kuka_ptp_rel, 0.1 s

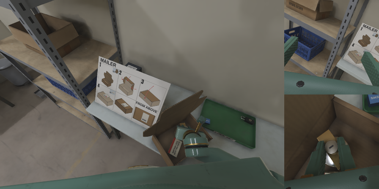R joints -8 40 -45 125 8 -95 -71, 307 -245 95, 59 -23 -77, -36 -93 0, 21. L joints -46 5 66 121 -75 68 -93, 196 493 326, 98 -16 -10, -15 -99 6, 110. Torso joints 466. Base. Camera 103 -7 693, 58 -6 -81, -10 -100 0

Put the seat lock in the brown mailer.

R: PTP_REL {A1 0.36, A2 -0.45, A3 -0.95, A4 -2.53, A5 -1.63, A6 2.12, A7 0.49}
R: GRIP(13.5)
L: PTP_REL {A1 0.01, A2 0.03, A3 0.01, A4 -0.08, A5 0.02, A6 0.03, A7 -0.03}
